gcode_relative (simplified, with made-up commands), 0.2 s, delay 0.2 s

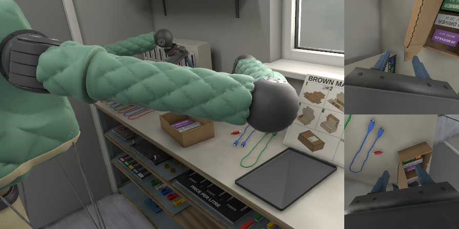R 745 -205 185, -3 52 -85, -96 22 17, 70. L 842 133 251, 41 -19 -89, -88 19 -44, 60. Base. Camera -112 -1029 699, 53 75 -41, 77 -62 -13

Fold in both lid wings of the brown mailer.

T1 G91 G1 X0.1 Y0.4 Z0.0
T2 G91 G1 X-5.9 Y12.7 Z-27.1 A-5.1 B13.3 C-1.0 S69.6
